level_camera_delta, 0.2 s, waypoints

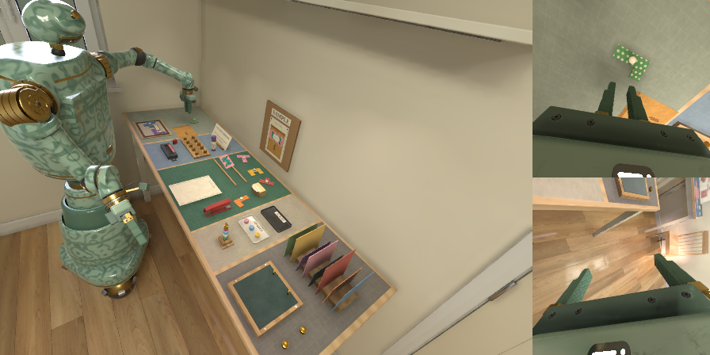R -279 632 469, 60 67 -44, 36 -72 -60, 110. L -429 700 1589, -1 100 -1, 79 0 -62, 21. Base. Camera 777, 9 59 80, 99 -15 0

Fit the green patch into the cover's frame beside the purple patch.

R500500500 L534514523502497499500 B500500500
